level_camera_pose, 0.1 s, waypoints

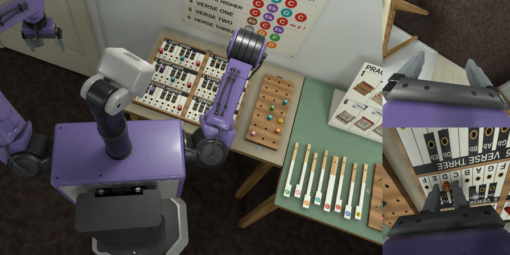R 256 1239 699, 0 100 0, -94 0 33, 29. L -425 1036 758, 0 100 0, -100 0 -8, 94. Base. Camera 1290, 7 91 41, 100 -8 0
R564810425500600500406500533029 L394759439500600500400500492094 B500500500

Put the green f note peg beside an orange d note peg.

R576803422499600499406500533029 L394759440
